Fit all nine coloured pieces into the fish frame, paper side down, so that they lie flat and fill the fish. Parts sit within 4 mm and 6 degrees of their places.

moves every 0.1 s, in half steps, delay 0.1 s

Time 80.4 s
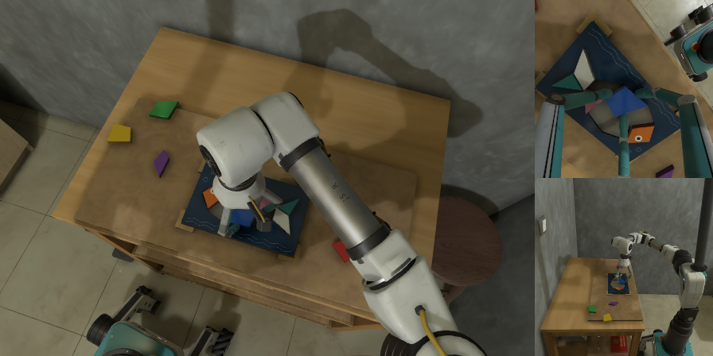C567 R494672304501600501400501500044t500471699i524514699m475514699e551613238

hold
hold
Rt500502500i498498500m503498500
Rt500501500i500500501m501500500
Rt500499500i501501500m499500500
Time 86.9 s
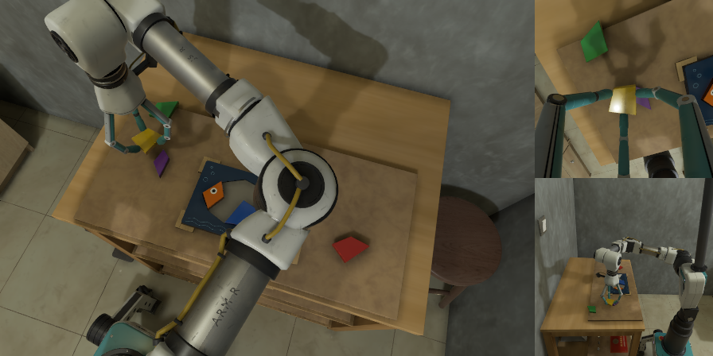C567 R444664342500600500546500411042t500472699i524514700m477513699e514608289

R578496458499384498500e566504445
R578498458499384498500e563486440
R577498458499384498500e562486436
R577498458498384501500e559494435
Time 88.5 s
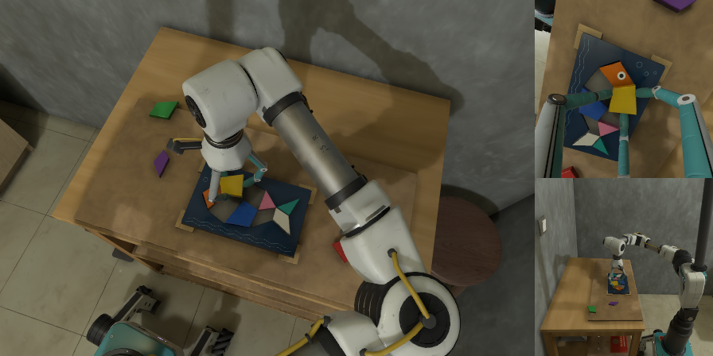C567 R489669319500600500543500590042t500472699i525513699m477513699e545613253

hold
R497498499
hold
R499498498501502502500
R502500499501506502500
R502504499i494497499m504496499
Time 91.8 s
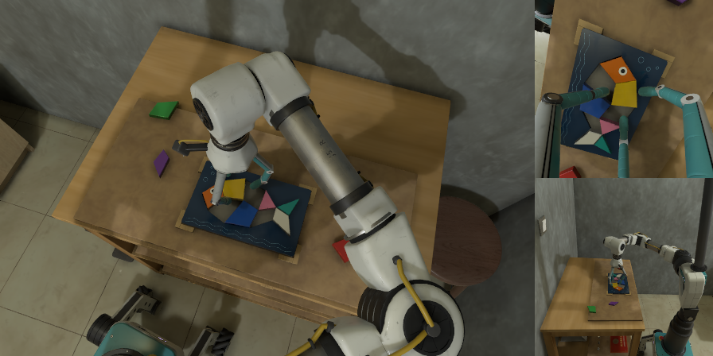C567 R491668318499600500546500589055t500466700i530517700m471517700e546613250

R633476425500526500500
R642486421499528498500
R645492417499528498500
R644498420499528498500
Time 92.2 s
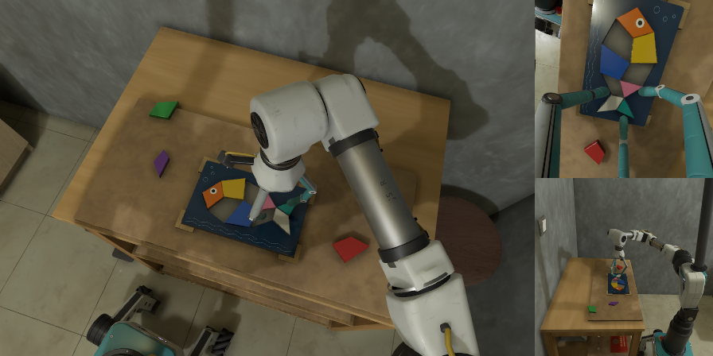C567 R512664307499600500558500582055t500466700i530517700m471517700e553612230

R640502422499528498500
R628506427499526498500
R610510437499522498500e498502411
R580516454499516498500
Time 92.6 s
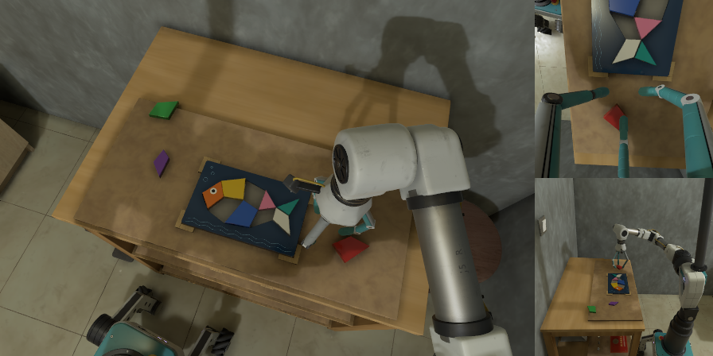C567 R536664294499600500570500571055t500466700i530517700m470517700e555614209

R553522471499510498500
R524520485
hold
hold
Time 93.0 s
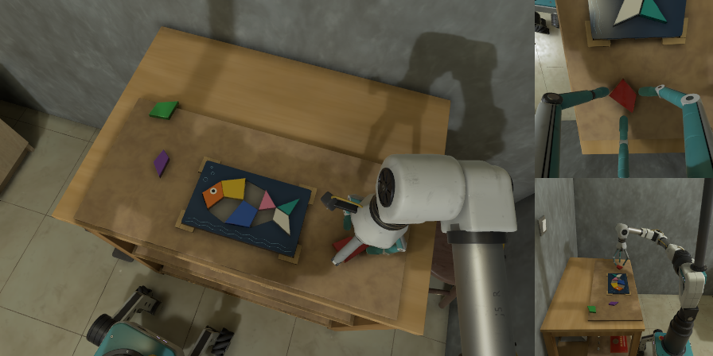C567 R548668287499600500575500566055t500466700i530517700m470517700e555614201

hold
hold
R497506499
R497514497500502500500
R497520497
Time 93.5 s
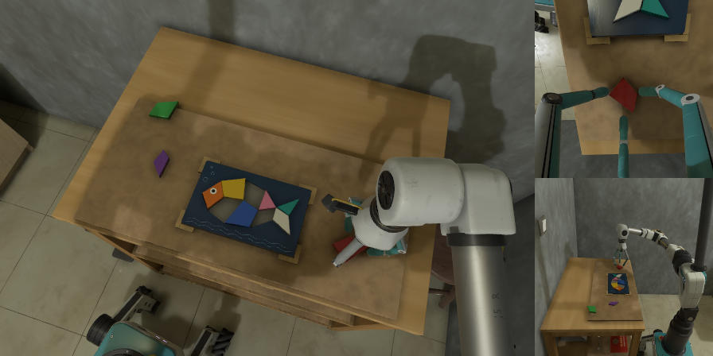C567 R548669287500600500575500566055t500466700i530517700m470517700e555614200

R497522499
R497520499
R497520499
R497516499
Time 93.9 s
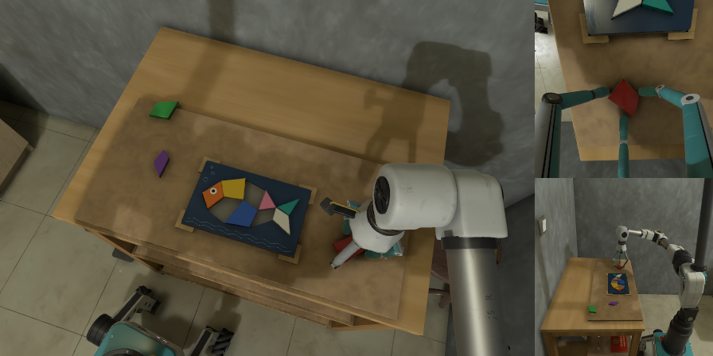C567 R548673287500600500576500565055t500466700i530517700m470517700e555615200

R497512499
hold
hold
hold
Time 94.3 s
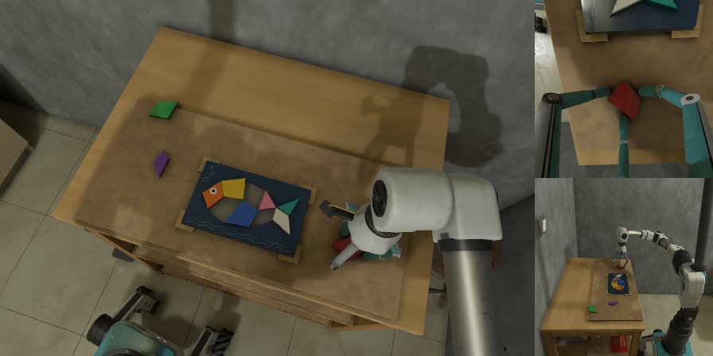C567 R548675287500600500576500565055t500466700i530517700m470517700e555616199

Rt500503500i497498500m503499500
Rt500505500i495497500m505497500
Rt500505500m505497500
Rt500505500i495497500m505497500
Rt500501499i498499499m502499499
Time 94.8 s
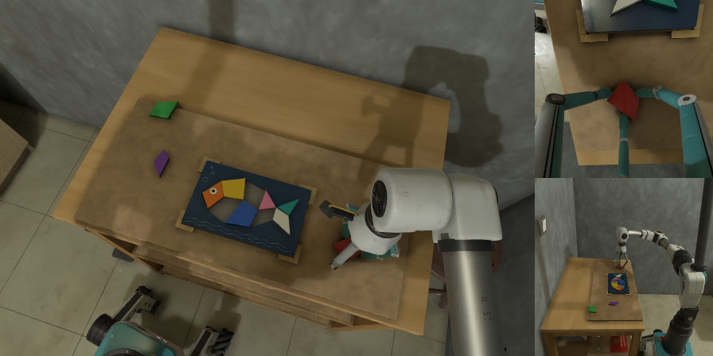C567 R548675287500600500576500565045t500471700i525515700m475514700e555616199

Rt500504499i494496498m506497498
R496494500
R494476501
R486456502500498500500i494497499
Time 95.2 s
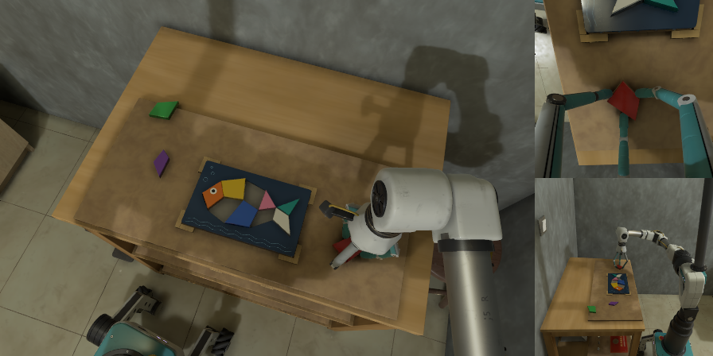C567 R548675287500600500576500565042t500472699i525514699m476513699e555616199

R454442514500492500500
R415442526500486500500
R375454539500480500500e504488568
R352466547500478500500e501484587
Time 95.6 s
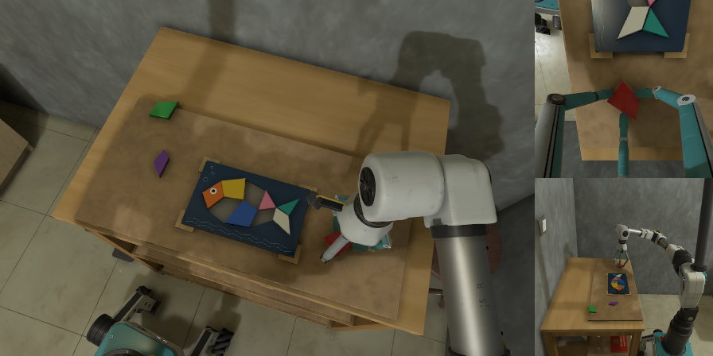C567 R540667290500600500572500569042t500472699i524514699m476513699e555614203

R339478550500476500500
R335488552500474500500
R335496552500474500500
R341502550498474501500
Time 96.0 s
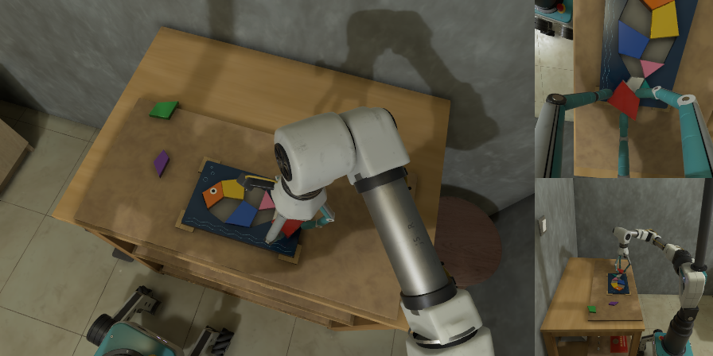C567 R514664298500600500562500578042t500472699i524514699m476513699e555612220

R353508544500476500500e472498617
R375514539501480502500e470500600
R407522527501486502500
R440528517501490502500
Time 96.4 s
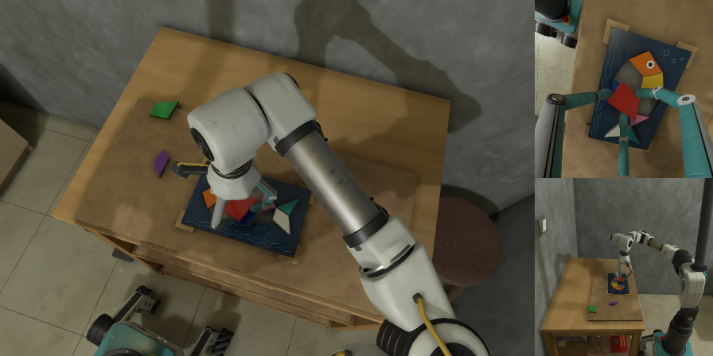C567 R490665306501600500551500586042t500472699i524514699m476513699e550611241

R468522507
hold
hold
hold
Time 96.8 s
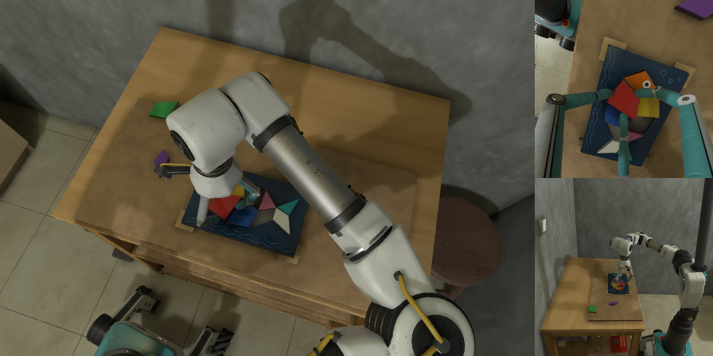C567 R485669307500600500548500588042t500472699i524514699m476513699e548613248

hold
R499500498502504504500
R499500498502506506500
R499502498502506506500
R497502499
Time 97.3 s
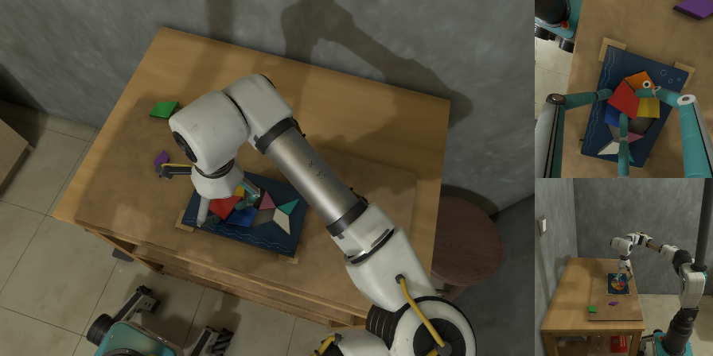C567 R485669307498600501550500587042t500472699i524514699m476513699e548613246

R496502500
R496502500
R497502499
R497502499
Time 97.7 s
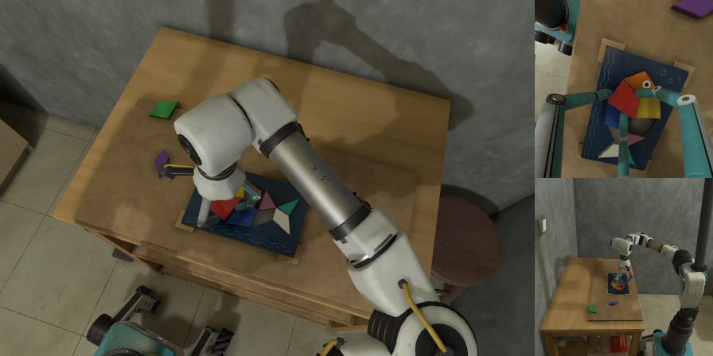C567 R485670307497600501551500586042t500472699i524514699m476513699e549614245

R497502499
R497502499
hold
hold
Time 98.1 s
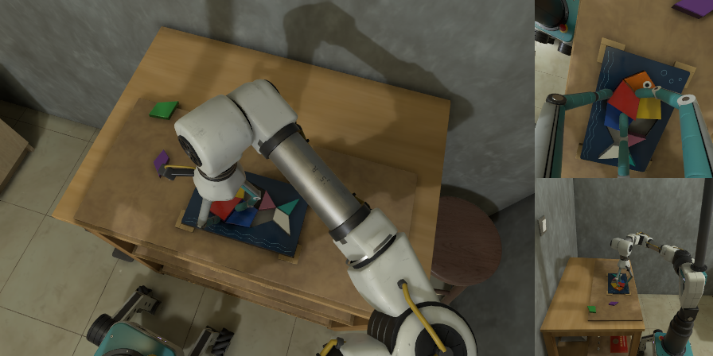C567 R485671307497600501551500586042t500472699i524514699m476513699e549614245

hold
Ri495498499m503498500
Rt500501500i498499500m501499500
Rt500499500i501500500m499500500
Rt500498500i501500500m499501500
Rt500498500i502501500m498501500
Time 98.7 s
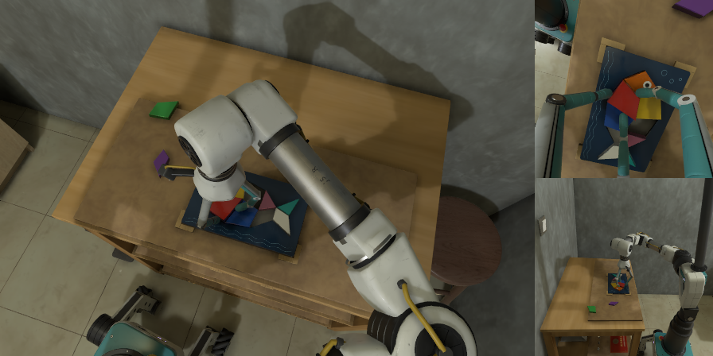C567 R485671307497600501551500586044t500471699i526515700m476513699e549614245

Rt500497500m497502500
Rt500497500i503502500m496503500
Rm496503500
hold
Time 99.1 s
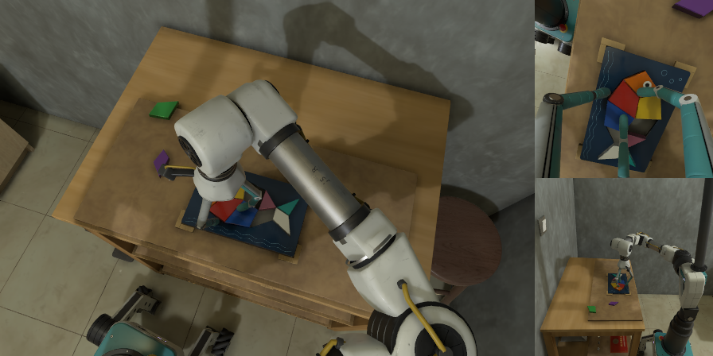C567 R485671307497600501551500586051t500468699i528516700m473515699e549614245

Rm498501500
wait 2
R493480505500506500500
R489464514500516500500
R472458536500542500500
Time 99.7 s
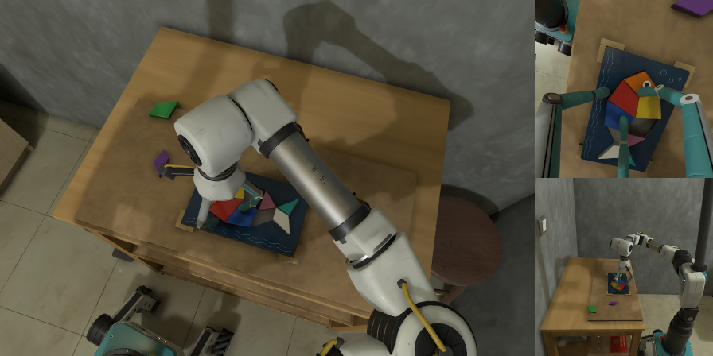C567 R485670308497600501552501585054t500467699i529516700m471517699e548614246

R456466560498568501500m501500500
R441478585497594499500t500499500e452476591
R432484599496610500500e443474599
R428488605497618499500
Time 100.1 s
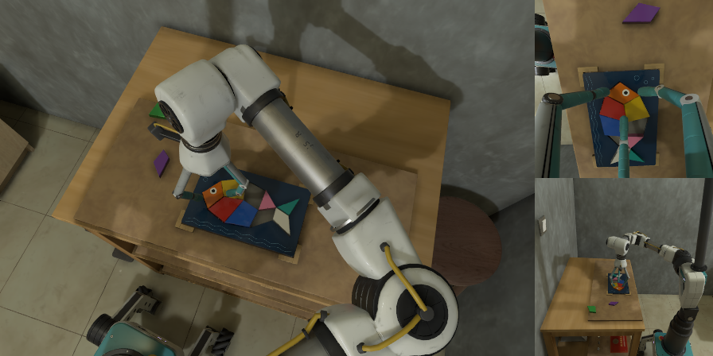C567 R478665318497600501581502558054t500467699i529516700m471517699e544611256

R428492605497620499500
R429494607499620498500
R428498605499620498500
R427498608501620497500
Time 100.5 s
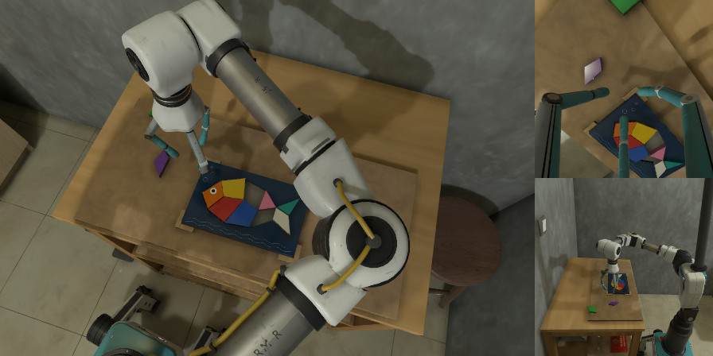C567 R466664336498600500600502493054t500466699i529516700m471517699e531607273

R426500606501622497500
R428502605501620497500
R431504602502618499500
R436508593502606499500
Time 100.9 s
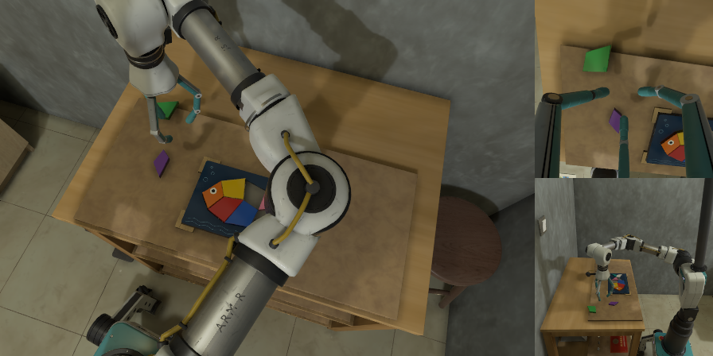C567 R454664354500600499572500430054t500466699i529516700m471517699e515604288

R444510581502592499500
R458518560502570499500
R472522541502548499500
R485518520502526499500
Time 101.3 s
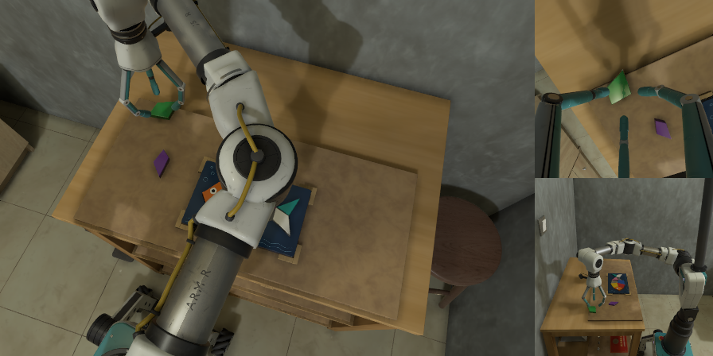C567 R446666368500600499528499404054t500466699i529516700m471517699e500604297

hold
hold
hold
hold
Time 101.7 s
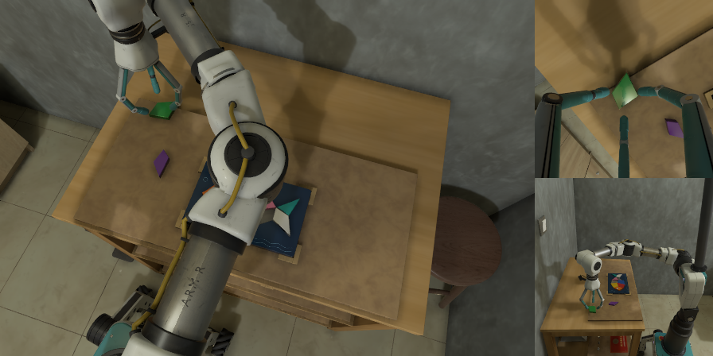C567 R445668369500600500520500402054t500466699i529516700m471517699e497605298

R499506498
R498516496500502500500
R500524496
R499524498
R499522498
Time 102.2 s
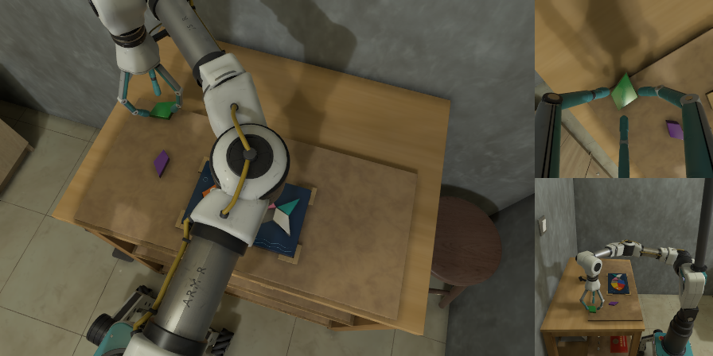C567 R445671369500600500520500402054t500466699i529516700m471517699e498607298

R497520499
R497518499
R497514499
hold
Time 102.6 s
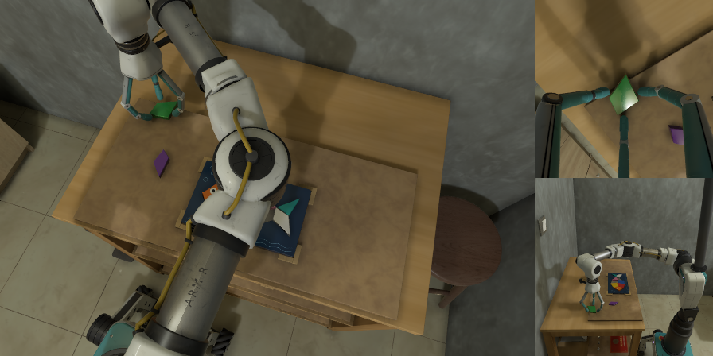C567 R445674369500600500520500402054t500466699i529516700m471517699e499609298

hold
hold
Rt500503500i497498499m502499500
Rt500505500i495497499m503498500
Rt500505500i496498500m503498500
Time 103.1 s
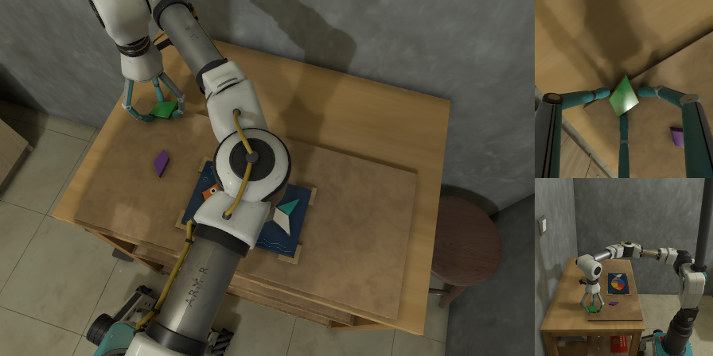C567 R445676369500600500520500402050t500468699i527515699m472516699e499609298

Rt500505500i496498500m503498500
Rt500505500i496498500m503498500
Rt500499500i501500500m503498500
Rt500503499i497497499
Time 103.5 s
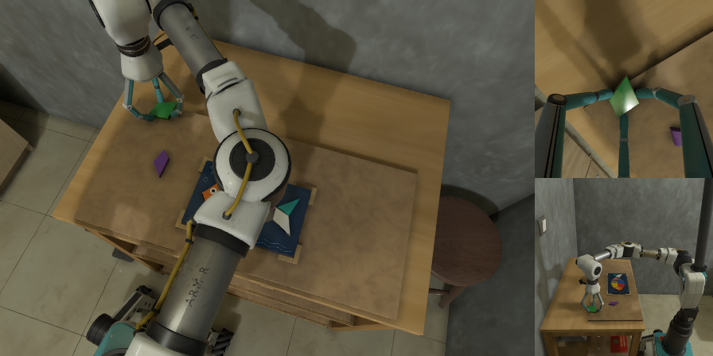C567 R445676369500600500520500402044t500471700i525514700m475514699e499609298

Rt500505499i495496499m504497499
R497494499i494497499
R498478496500498500500
R505460491500494500500
R529446468500478500500i496496499m504497499
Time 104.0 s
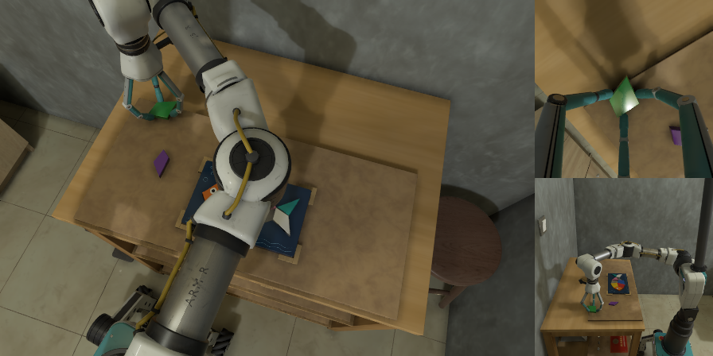C567 R445674369500600500520500402042t500473700i523514699m475514699e499609298

R558446442500458500500
R587456414500436500500
R603466396500422500500
R612478386499416498500
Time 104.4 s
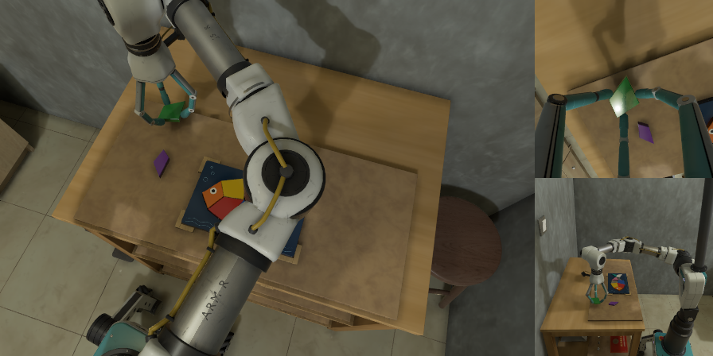C567 R455666359500600500544501410042t500473700i524514699m476514699e509605292

R613484383499414498500
R613492383497412499500
R613496383497412499500e603510381
R613502383497412499500
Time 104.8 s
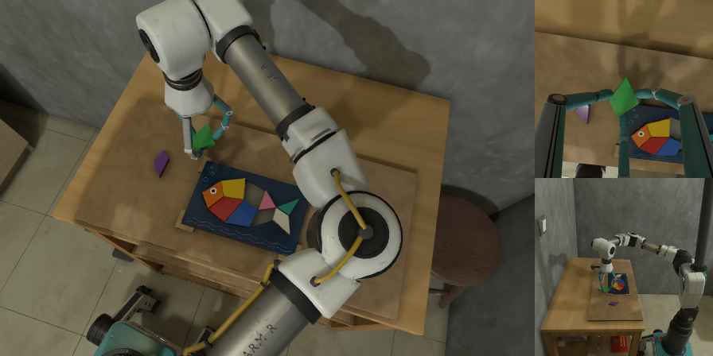C567 R475664340500600501582501443042t500473700i524514699m476514699e529606275

R610504387498416501500
R598508399498424501500
R583514414497434499500
R558520438497452499500
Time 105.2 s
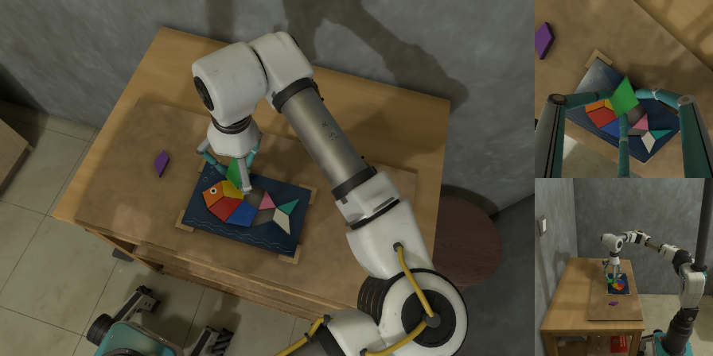C567 R493665322499600501599501487042t500473700i524514699m476514699e544608254

R536526458497468499500
R517520479
hold
R499502498
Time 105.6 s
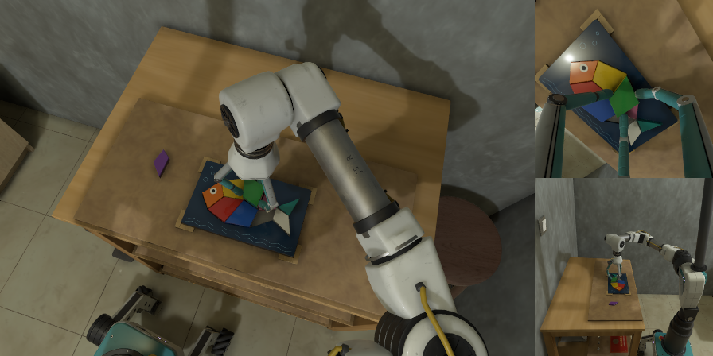C567 R500669315499600500600501505042t500473700i524514699m476514699e549611243

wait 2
R498498501
R498498501500498500500i497495499m505498499
R498500501
R498502501
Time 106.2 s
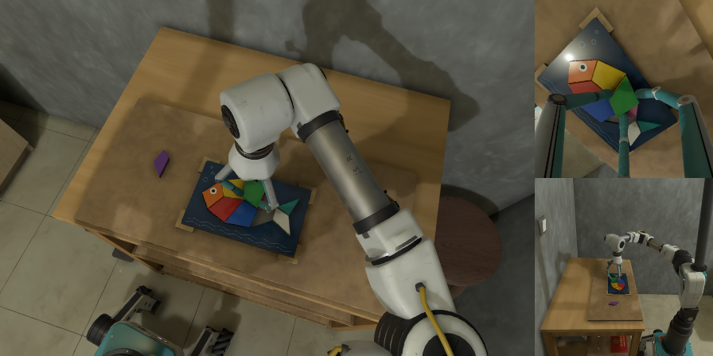C567 R500669315500600500600500505042t500473700i524514699m476514699e549611243

R497504499
R497504499i495497499m503497499
hold
R497502499
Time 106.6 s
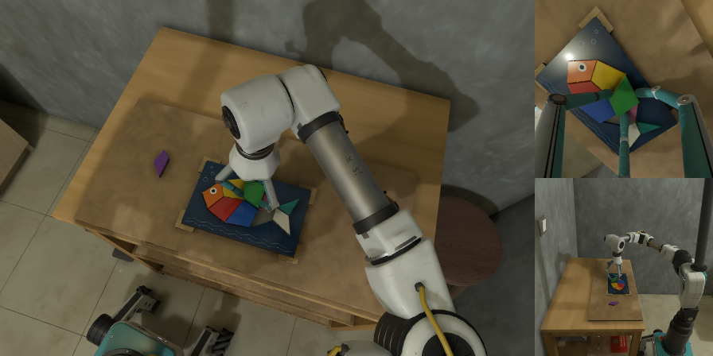C567 R500670315500600500600500506042t500473700i524513700m476515699e549612243

hold
hold
hold
R497498499
hold
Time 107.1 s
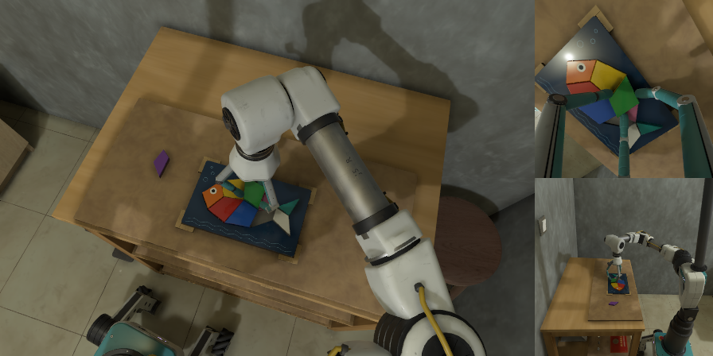C567 R500671315500600500600500506042t500473700i524514700m476514699e549612243

hold
Rt500502499i498498499m502498499
Rt500499500i500499500m501500500
Ri501500500m499501500
Rt500499500i502501500m498501500
Rt500498500m497501500
Rt500497500i503502500m497501500
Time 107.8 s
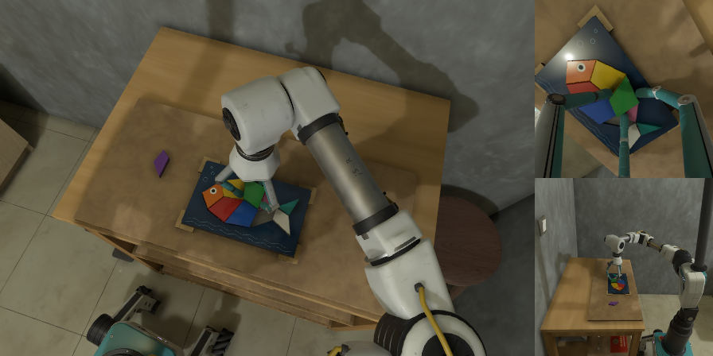C567 R500671315500600500600501506045t500471700i525514700m475515699e549612243

Rt500496500i503502500m497501500
hold
hold
hold
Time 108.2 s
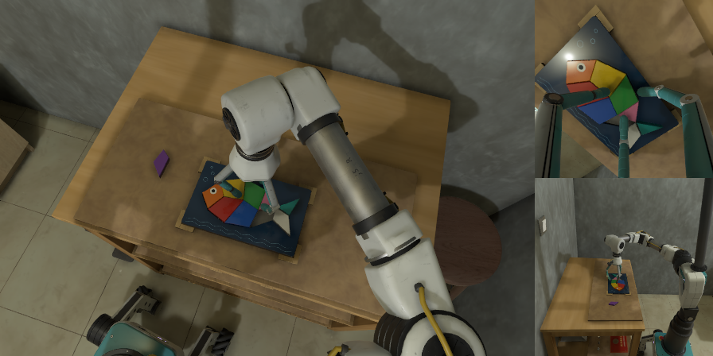C567 R500671315500600500600500506054t500467700i529517700m471517699e549612243

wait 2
R490478502500496500500t500505500i496498500m504498500
R479462507500490500500
R442454521502472499500t500505500i496497500m504498500
R404464535502452499500i497498499e463476580
R367476549499432498500t500507498i492495498m508495498
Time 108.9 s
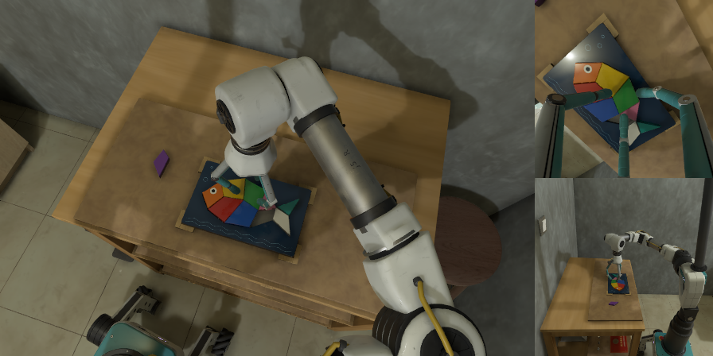C567 R497667316499600500599501512044t500472700i525514700m475515699e548610246

R346486556499420498500t500501500i499499500m501499500
R336494558500416500500i501501501
R337500558503416501500
R351504554503424501500
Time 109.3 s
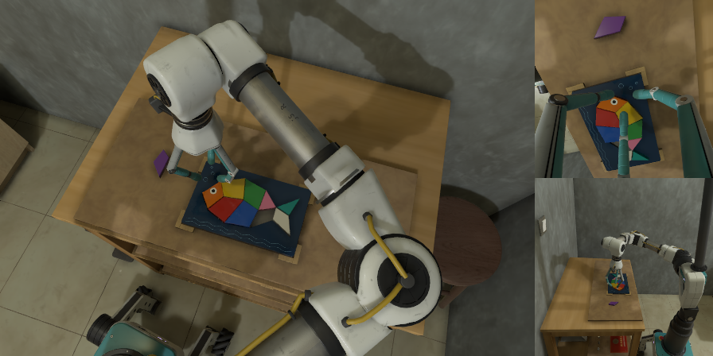C567 R474664325500600500586500551038t500474699i522512699m478513699e537607266

R369510546502432499500
R403518533500450500500
R435526522501466502500
R467522510
